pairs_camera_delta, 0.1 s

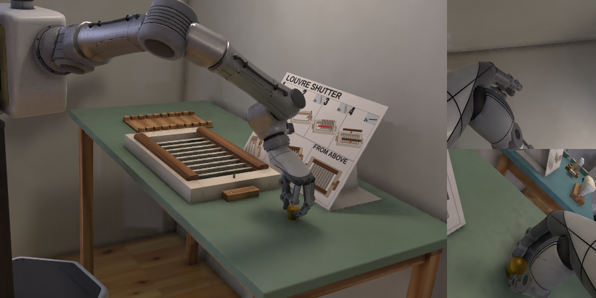R 171 141 1286, -7 94 34, 65 30 -69, 24, tips 15 28 134, 26 68 135, 7 69 135, -11 44 70. L -420 -449 2014, 85 -40 -34, -27 23 -94, 104, tips 9 10 133, 25 -112 135, 6 -113 135, -11 -113 131. Base. Camera 577, 8 -94 -33

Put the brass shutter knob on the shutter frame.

R: position x=+1 y=-9 z=-4 grip=-15 thumb thumb_x=+1 thumb_y=+12 thumb_z=-3 index index_x=-1 index_y=-7 index_z=-2 middle middle_x=+0 middle_y=-5 middle_z=-2 ring ring_x=+0 ring_y=+0 ring_z=-3 | base forward=+0 left=+0 turn_left=+0.0
